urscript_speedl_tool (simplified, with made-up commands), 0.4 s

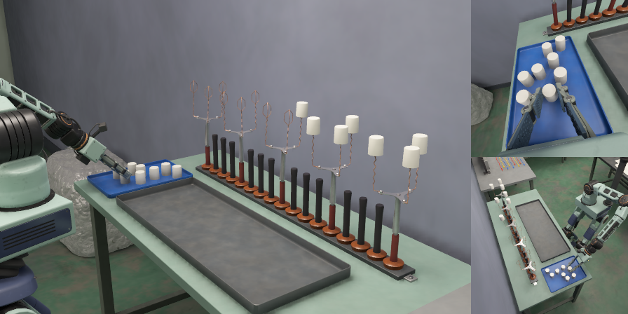R -395 650 1800, 56 71 42, 61 -1 -80, 32. Base. Camera 696, -1 32 95, 100 2 0

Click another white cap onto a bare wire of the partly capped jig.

speedl(in_tool([0.129, 0.035, -0.109, 0.00, 0.00, 0.00]), a=5)
rq_move(255)
set_base([0.000, 0.000, 0.000])
